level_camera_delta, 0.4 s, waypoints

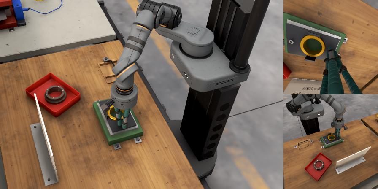R -4 1141 905, 0 100 0, 99 0 -11, 12. Base. Camera 1209, 5 73 68, 100 -6 0

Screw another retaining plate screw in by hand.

R500500500500487500515 B500500500
